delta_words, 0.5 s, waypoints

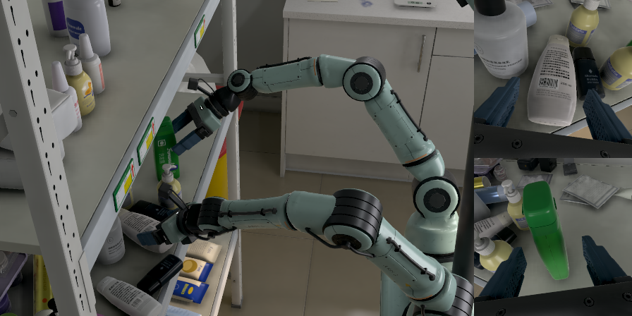R -178 998 1386, -79 56 -25, -30 0 95, 75. L -198 1047 1116, -62 60 51, 64 0 77, 85. Camera 1112, -1 61 79, 100 2 0

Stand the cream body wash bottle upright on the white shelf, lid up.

R right 36 up 16 away 11 tipaway 0 close 1 L left 22 down 38 away 18 tipaway 0
